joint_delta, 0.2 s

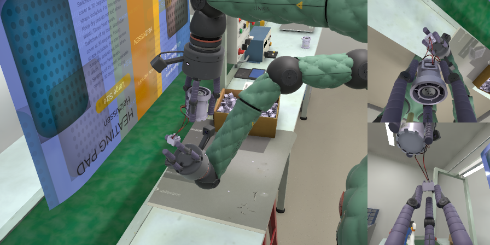R joints -20 69 19 67 129 109 -24, 578 224 402, 13 59 80, 61 -68 40, 25. L joints -15 11 8 83 -25 79 -100, 524 192 490, 12 6 -99, 87 -48 8, 48. Torso joints 232. Camera 259 896 937, 33 -78 -54, -93 -36 -5

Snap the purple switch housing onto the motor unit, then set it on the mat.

R490482514528520503491475 L500538492453516548660491
